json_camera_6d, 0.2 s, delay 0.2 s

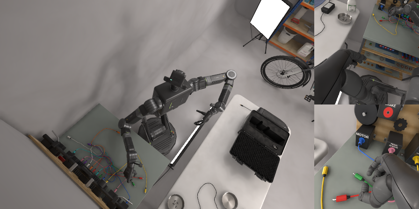R -196 612 1542, 26 68 68, -58 68 -46, 9, tips 17 30 106, 18 64 107, 6 43 74, -10 40 66, -21 39 59. L 351 113 1668, -76 0 65, 21 -95 24, 96, tips 15 12 123, 21 -106 124, 4 -106 125, -13 -107 122, -28 -104 102. Base. Camera 1720, 13 -47 -87
{"right": {"position": [-0.196, 0.612, 1.542], "rotation": [0.775, 0.277, -0.569, -0.577, 0.677, -0.457], "gripper": 0.009, "thumb": [0.017, 0.030, 0.106], "index": [0.018, 0.064, 0.107], "middle": [0.006, 0.043, 0.074], "ring": [-0.010, 0.040, 0.066], "little": [-0.021, 0.039, 0.059]}, "left": {"position": [0.351, 0.113, 1.668], "rotation": [-0.616, -0.318, -0.721, 0.208, -0.948, 0.241], "gripper": 0.096, "thumb": [0.015, 0.012, 0.123], "index": [0.021, -0.106, 0.124], "middle": [0.004, -0.106, 0.125], "ring": [-0.013, -0.107, 0.122], "little": [-0.028, -0.104, 0.102]}, "base": [0.000, 0.000, 0.000]}

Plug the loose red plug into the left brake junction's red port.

{"right": {"position": [-0.175, 0.597, 1.550], "rotation": [0.878, 0.050, -0.476, -0.313, 0.813, -0.491], "gripper": 0.010, "thumb": [0.018, 0.029, 0.106], "index": [0.017, 0.064, 0.107], "middle": [0.006, 0.044, 0.074], "ring": [-0.010, 0.040, 0.066], "little": [-0.021, 0.039, 0.059]}, "left": {"position": [0.351, 0.113, 1.668], "rotation": [-0.616, -0.318, -0.721, 0.208, -0.948, 0.241], "gripper": 0.096, "thumb": [0.015, 0.012, 0.123], "index": [0.021, -0.106, 0.124], "middle": [0.004, -0.106, 0.125], "ring": [-0.013, -0.107, 0.122], "little": [-0.028, -0.104, 0.102]}, "base": [0.000, 0.000, 0.000]}
